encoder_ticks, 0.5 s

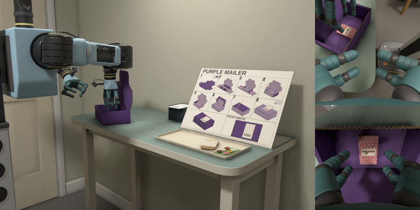R joints 86 -4 -93 67 87 -86 2, 468 93 876, 0 0 -100, 36 93 1, 65, tips 19 -41 131, 19 40 131, -19 41 131, -19 -40 131. L joints 100 94 -113 120 131 -60 13, 372 241 921, 5 -74 -67, -100 -6 0, 30, tips 19 23 109, 19 -23 109, -19 -23 109, -19 23 109. Torso joints 652. Base. Camera -304 -1105 1126, 66 73 -17, 74 -67 0
3028,1999,990,2806,3041,1074,2075,65,19,-41,131,19,40,131,-19,41,131,-19,-40,131,3188,3113,762,3408,3533,1361,2194,30,19,23,109,19,-23,109,-19,-23,109,-19,23,109,652,0,0,2048

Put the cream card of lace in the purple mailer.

3072,2262,1047,3180,3079,1005,2128,67,19,-42,132,19,41,131,-19,42,131,-19,-41,131,3188,3114,763,3408,3533,1360,2195,30,19,23,109,19,-23,109,-19,-23,109,-19,23,109,651,0,0,2048
